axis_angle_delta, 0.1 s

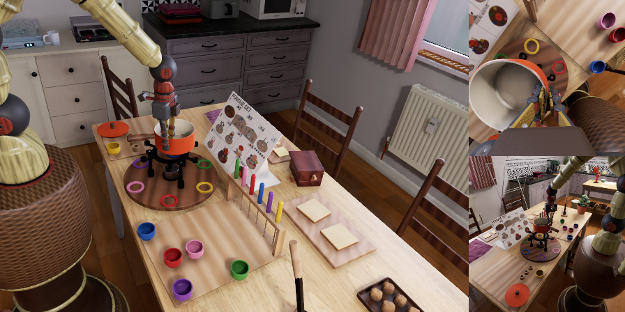R 435 -209 231, 0 -1 -100, -91 -42 0, 6. Base. Camera -231 -1028 927, 65 50 -57, 65 -75 7

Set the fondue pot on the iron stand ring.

position: -0.3 2.9 0.2; rotation: 0.10 -0.07 -0.99 9.1; gripper: 0.0
base: 0.0 0.0 0.0
